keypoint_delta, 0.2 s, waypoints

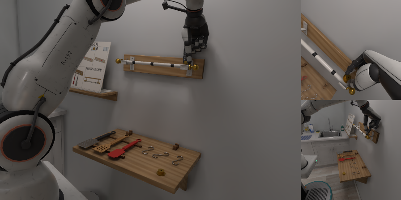R 171 -16 919, 1 100 0, 34 0 94, 3, tips 10 47 178, 35 79 179, 9 63 99, -14 58 89, -31 58 80. Base. Camera 448, 1 20 98, 100 -7 0

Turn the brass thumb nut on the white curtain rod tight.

R499501500502500504499500496t514512496i494488494m500500499r500500500l500500500 B500500500
